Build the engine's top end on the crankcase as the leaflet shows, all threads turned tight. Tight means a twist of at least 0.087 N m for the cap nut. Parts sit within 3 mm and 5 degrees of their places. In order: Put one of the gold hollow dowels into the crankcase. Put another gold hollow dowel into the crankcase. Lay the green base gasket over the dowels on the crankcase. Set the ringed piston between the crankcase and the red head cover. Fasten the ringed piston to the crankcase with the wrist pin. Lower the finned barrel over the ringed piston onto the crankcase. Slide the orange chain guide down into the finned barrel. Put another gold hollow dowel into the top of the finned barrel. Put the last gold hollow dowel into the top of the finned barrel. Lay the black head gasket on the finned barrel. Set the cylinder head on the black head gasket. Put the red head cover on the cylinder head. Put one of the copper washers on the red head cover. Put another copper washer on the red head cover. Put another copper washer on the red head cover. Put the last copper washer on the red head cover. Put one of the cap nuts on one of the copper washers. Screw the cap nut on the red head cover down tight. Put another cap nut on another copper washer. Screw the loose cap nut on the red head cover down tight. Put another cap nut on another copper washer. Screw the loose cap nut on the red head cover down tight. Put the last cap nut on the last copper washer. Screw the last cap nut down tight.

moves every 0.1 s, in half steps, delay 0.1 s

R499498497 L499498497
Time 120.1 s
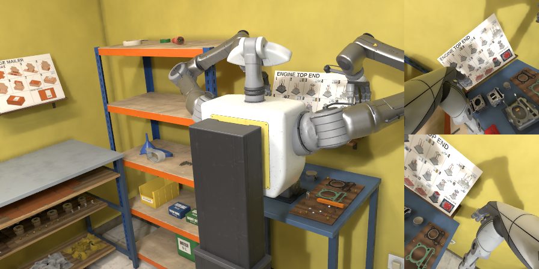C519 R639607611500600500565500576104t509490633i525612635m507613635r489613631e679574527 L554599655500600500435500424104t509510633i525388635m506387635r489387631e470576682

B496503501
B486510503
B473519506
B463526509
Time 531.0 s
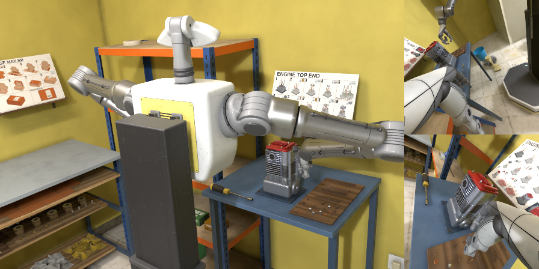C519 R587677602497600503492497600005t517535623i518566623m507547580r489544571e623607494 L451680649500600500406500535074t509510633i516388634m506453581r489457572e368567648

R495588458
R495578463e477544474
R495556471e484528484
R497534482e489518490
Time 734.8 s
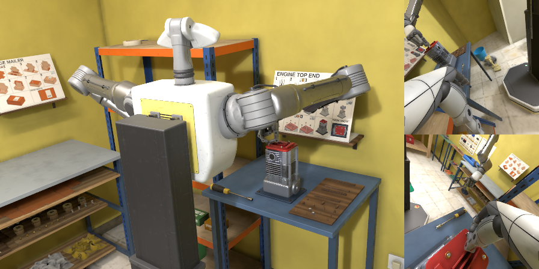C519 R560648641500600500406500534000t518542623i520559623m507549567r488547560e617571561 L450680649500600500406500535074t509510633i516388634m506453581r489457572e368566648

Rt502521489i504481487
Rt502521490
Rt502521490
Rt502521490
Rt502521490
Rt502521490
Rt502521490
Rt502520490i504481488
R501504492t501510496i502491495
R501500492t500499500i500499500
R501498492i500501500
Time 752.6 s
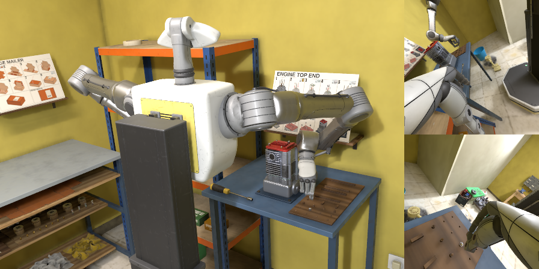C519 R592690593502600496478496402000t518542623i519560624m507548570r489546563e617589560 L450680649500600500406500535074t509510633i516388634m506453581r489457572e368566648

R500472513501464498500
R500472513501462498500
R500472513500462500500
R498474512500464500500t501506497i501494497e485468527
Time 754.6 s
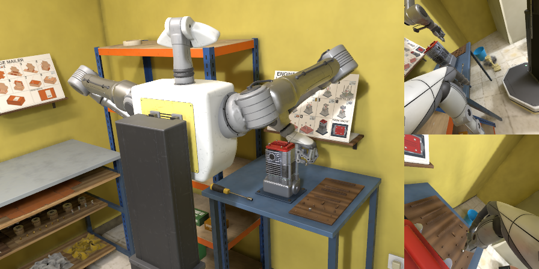C519 R592661610505600501593496464000t518542623i519561624m507549568r489547560e608555571 L450680649500600500406500535074t509510633i516388634m506453581r489457572e368566648

R501474511500464500500
R498472512500464500500
R498472512500464500500
R500472513500464500500t501509497i501491496
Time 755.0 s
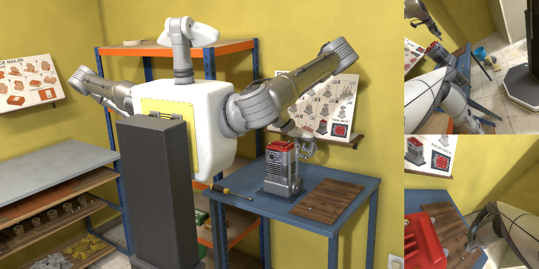C519 R592655614504600502600496492000t518542623i519561624m507549568r489547560e608548568 L450680649500600500406500535074t509510633i516388634m506453581r489457572e368566648

R501474511502464501500t501510496i501491495e500468481
R501472511502464501500t501510496
R498472512500464500500t501510496
R498476512500464500500
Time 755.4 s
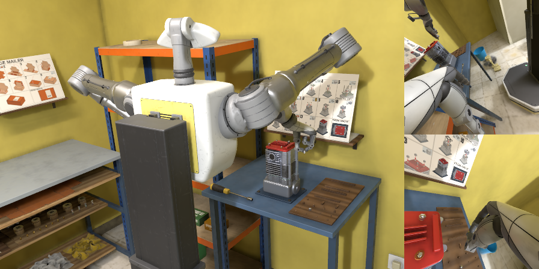C519 R592649617503600503598496519000t518542623i519561624m507549568r489547560e608541563 L450680649500600500406500535074t509510633i516388634m506453581r489457572e368566648

R494480511502464501500t501508496i502492496
R490482511502464501500t501509496i502491496
R486488512500464500500i502491495
R480492510500464500500t501509496
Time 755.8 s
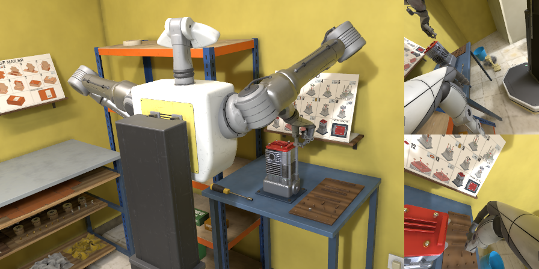C519 R590645620502600504589496546000t518542623i519561624m507549568r489547560e609537559 L451680649500600500406500535074t509510633i516388634m506453581r489457572e368566648

R477494512502464501500t501508497i501492496
R475496511502464501500i501491496
R475498511501464503500t501508497i501492496
R474500510499464502500t501509496e501494496
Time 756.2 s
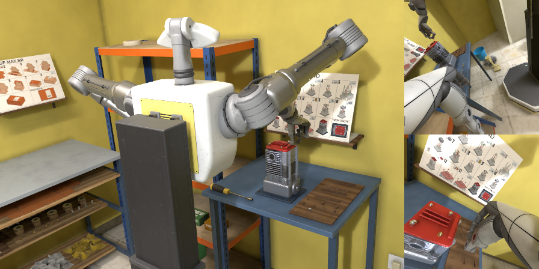C519 R585644623502600504575496566000t518542623i519561624m507549568r489547560e610536557 L450680649500600500406500535074t509510633i516388634m506453581r489457572e368566648

R474500510500462500500t501510496i502491495e498494499
R474498510502462501500t501510496e499496497
R474498510501464503500t501510496
R475498511501464503500t501510496
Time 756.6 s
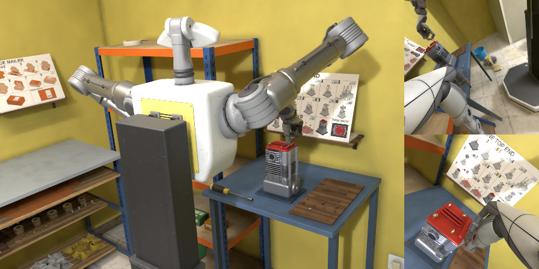C519 R579645627500600504553496585000t518542623i519561624m507549568r489547560e609535557 L450680649500600500406500535074t509510633i516388634m506453581r489457572e368566648

R475498511502464501500
R476498509502466501500
R480498508500472500500
R488498505500482500500
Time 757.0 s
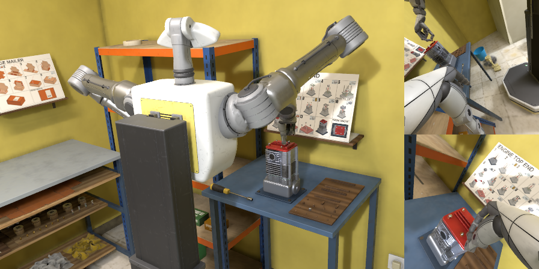C519 R573645630499600504526496597000t518542623i519561624m507549568r489547560e609533557 L451680649500600500406500535074t509510633i516388634m506453581r489457572e368566648

R494498500501490503500t501508497i501492496
R496498499501494503500t501505497i501494497
Rt501505498i501495498m500499501r500500501
Rm500499502r500499502
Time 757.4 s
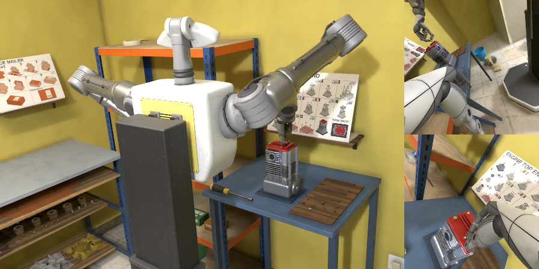C519 R572644631498600504518496598000t518542623i519561624m507549568r489547560e608533557 L450680649500600500406500535074t509510633i516388634m506453581r489457572e368566648

Rm500499503r500499503
hold
hold
R501502496501500503500
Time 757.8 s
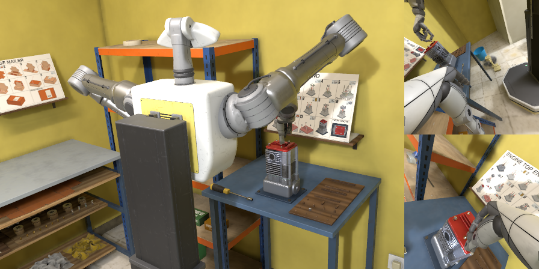C519 R572644631498600504518496598000t518542623i519561625m507548571r489546563e608533557 L450680649500600500406500535074t509510633i516388634m506453581r489457572e368566648

R502506494
R502506494503500503500
R502504494503500503500
hold
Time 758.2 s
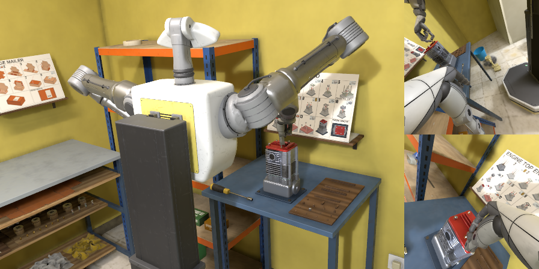C519 R572646631496600506518495598000t518542623i519561625m507548571r489546563e610536556 L450680649500600500406500535074t509510633i516388634m506453581r489457572e368566648

R501500496501500503500
hold
hold
hold
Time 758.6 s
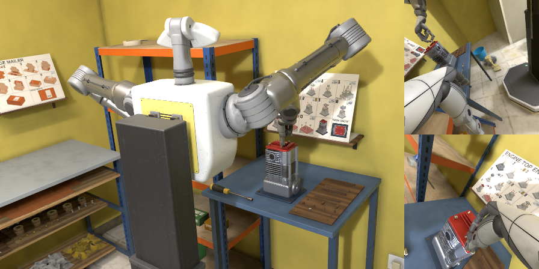C519 R572646631494600506518495598000t518542623i519561625m507548571r489546563e611536555 L450680649500600500406500535074t509510633i516388634m506453581r489457572e368566648

R499504496
R499508496i501495497
R501504496500504500500
R501500496501510498500
R499502497501516498500t500505498i500494497m500500499r500500499
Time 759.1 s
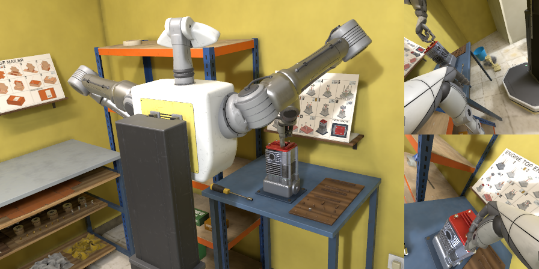C519 R572647630495600506521495598000t518543622i520560624m507548571r489546563e611538556 L450680649500600500406500535074t509510633i516388634m506453581r489457572e368566648

R499502497500520500500t500506498
R501502496500518500500t501507497i501493497m500501498r500501498
R501502496500518500500t501508497
R499502496500530500500t501509496i502491496e490510524
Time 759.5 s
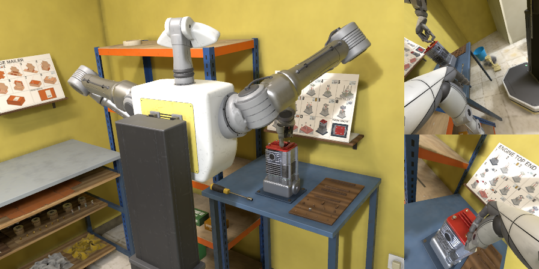C519 R572647630496600507532495595000t518543622i519560624m507548570r489546562e612539557 L450680649500600500406500535074t509510633i516388634m506453581r489457572e368566648

R499502497500550500500t501510496m500500499
R497504497500570500500t501511496i501490495r500500499
R497504497500586500500t501511496i501490495e459526575
R497504497500592500500t501511496
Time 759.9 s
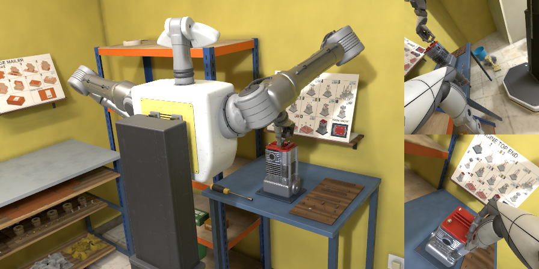C519 R572647630499600509570495571000t518543622i519560624m507549568r489547560e606543568 L450680649500600500406500535074t509510633i516388634m506453581r489457572e368566648

R496504499500594500500t501511496
R498504499498594499500
R498504499498594499500
R498504499501594498500
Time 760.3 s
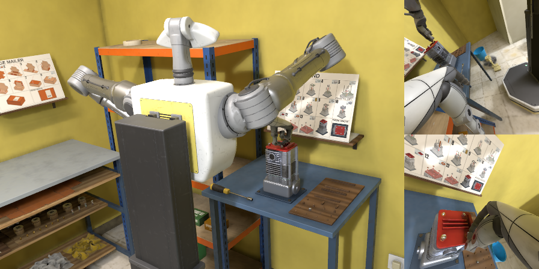C519 R571647630504600507600495508000t518542623i519559624m507549568r489546560e597551581 L450680649500600500406500535074t509510633i516388634m506453581r489457572e368566648

R497504501501594498500
R500504500500594500500e467530536
R500504500500594500500e469520530
R500504500500594500500e473518525
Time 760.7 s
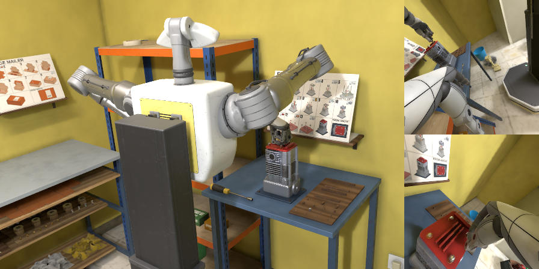C519 R570647630508600502581494441000t518542623i519559624m507549568r489546560e591558589 L450680649500600500406500535074t509510633i516388634m506453581r489457572e368566648

R502504501502594501500
R502504501502594501500t501511495e503538505
R504504501502594501500t501511495
R504504501500594500500t501511495
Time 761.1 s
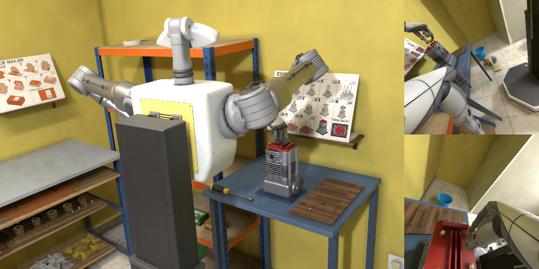C519 R570647631508600496522494403000t518543623i519559624m507549568r489546560e592564589 L450680649500600500406500535074t509510633i516388634m506453581r489457572e368566648

R504504499500594500500t501511495
R504504499502592501500t501511496
R504504499502594501500t501511495
R507504498502594501500t501511495
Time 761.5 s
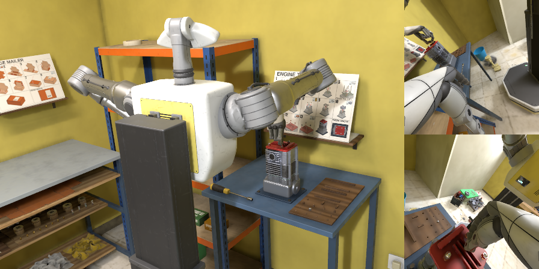C519 R570647631504600492454494411000t518543622i519560624m507549568r489546560e600571583 L450680649500600500406500535074t509510633i516388634m506453581r489457572e368566648

R507504498502594501500t501511495
R506504496502596501500t501511495
R506504496502596501500t501511496
R506504496501594503500t501511496
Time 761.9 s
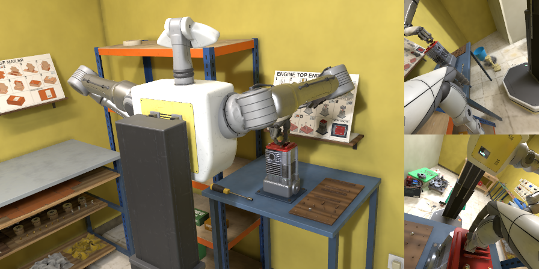C519 R571647632498600492407495463000t518542622i519559624m507549568r489546560e613574567 L450680649500600500406500535074t509510633i516388634m506453581r489457572e368566648

R506504494501594503500t501511496
R504504493502594501500t501511496
R504504493502592501500t501511496
R504504493501580503500t501511496
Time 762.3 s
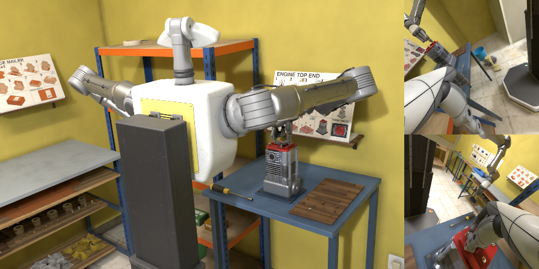C519 R572647632494600496405496532000t518542622i519559624m507549568r489546560e622570549 L451680649500600500406500535074t509510633i516388634m506453581r489457572e368566648

R502502494501562503500t501511496
R502500494501534503500t501511495
R499498496t501511495
R499496496500502500500t501511495
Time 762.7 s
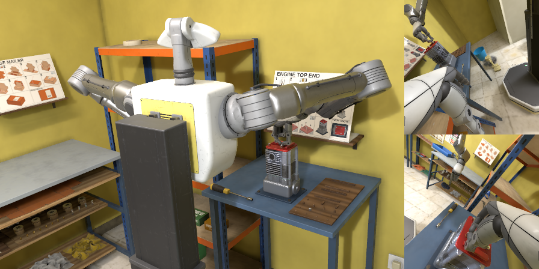C519 R572647631492600499424494565000t518543623i519560624m507549568r489546560e624567543 L450680649500600500406500535074t509510633i516388634m506453581r489457572e368566648

Rt501511495
Rt500511496
Rt500509496i502492495
Rt500507497i501493497
Rt500502499i500498499
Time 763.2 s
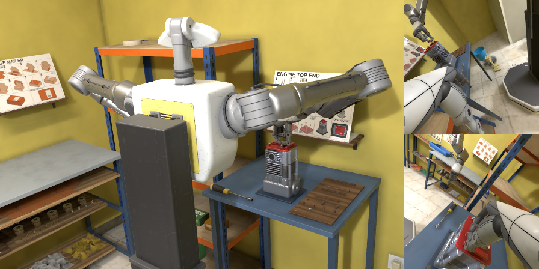C519 R572647631492600499424495565000t518543623i519560624m507549568r489546560e624566543 L451680649500600500406500535074t509510633i516388634m506453581r489457572e368566648

Rt500499500i500501500
Rt499494501i499504500m500500502r500499504
Rt498492501i499506500m500500505r500497507
Rt498492500i499506500m500499504r500498508
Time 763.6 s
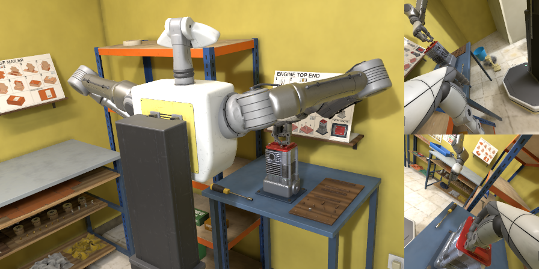C519 R572647631492600498424495565000t518542622i519561624m507548569r489546562e624566543 L450680649500600500406500535074t509510633i516388634m506453581r489457572e368566648

Rm499499508r500499506
Rm499500505r500500504
hold
R499500497499500497500m500500502r500500502
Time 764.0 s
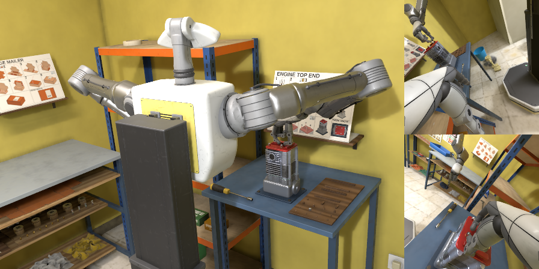C519 R572647631492600498424495565006t517535622i518567624m507547577r489544570e624566543 L451680649500600500406500535074t509510633i516388634m506453581r489457572e368566648

R499500497500500494500m500499503
R499498497501500492500
R499498497499500491500m500500502
R499498496499500491500
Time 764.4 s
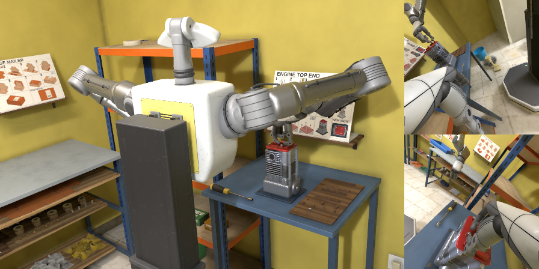C519 R572647631496600498424499565005t517535622i518567624m507546579r489544571e623563545 L451680649500600500406500535074t509510633i516388634m506453581r489457572e368566648

R499498496499500491500
R497498497499500491500
R497498497499498491500
R499498497499498491500
